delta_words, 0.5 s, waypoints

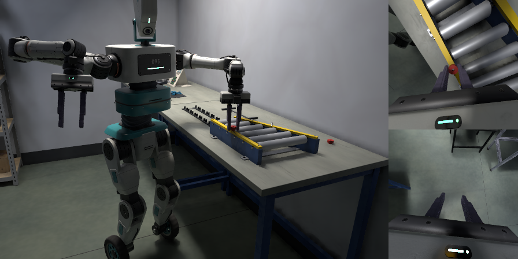R -409 306 951, 2 91 -42, -98 -7 -19, 52. L 187 426 1306, 0 100 0, 99 0 10, 29. Base. Camera 523, 0 32 95, 100 -1 0

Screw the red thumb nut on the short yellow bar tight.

R right 0 L down 1 ccw 7 open 11
